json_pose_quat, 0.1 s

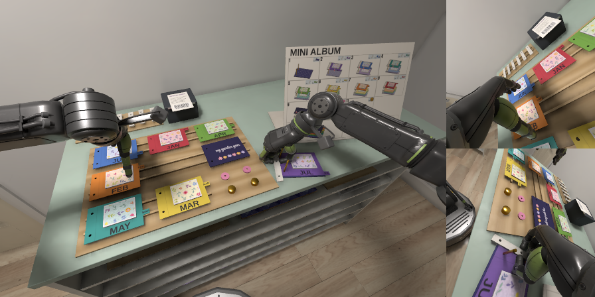R 511 -118 798, 0 -12 -99, -1 99 -12, 5, tips 18 32 106, 19 60 108, 6 43 72, -10 40 63, -22 39 57. L 412 291 897, -4 11 -99, -87 -50 -2, 96, tips 15 10 124, 21 -104 125, 4 -104 125, -12 -104 122, -28 -103 103. Base. Head 6 46. Camera 102 9 1271, 69 7 -72, 10 -100 0
{"right": {"position": [0.511, -0.118, 0.798], "rotation": [0.001, -0.005, 0.998, -0.061], "gripper": 0.005, "thumb": [0.018, 0.032, 0.106], "index": [0.019, 0.060, 0.108], "middle": [0.006, 0.043, 0.072], "ring": [-0.010, 0.040, 0.063], "little": [-0.022, 0.039, 0.057]}, "left": {"position": [0.412, 0.291, 0.897], "rotation": [0.036, -0.865, 0.499, 0.045], "gripper": 0.096, "thumb": [0.015, 0.010, 0.124], "index": [0.021, -0.104, 0.125], "middle": [0.004, -0.104, 0.125], "ring": [-0.012, -0.104, 0.122], "little": [-0.028, -0.103, 0.103]}, "base": [0.000, 0.000, 0.000], "head": [0.100, 0.799]}

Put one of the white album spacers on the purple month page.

{"right": {"position": [0.511, -0.118, 0.799], "gripper": 0.001, "thumb": [0.018, 0.033, 0.105], "index": [0.019, 0.057, 0.106], "middle": [0.006, 0.043, 0.069], "ring": [-0.010, 0.040, 0.061], "little": [-0.021, 0.040, 0.055]}, "left": {"index": [0.021, -0.103, 0.126], "little": [-0.028, -0.102, 0.103]}}
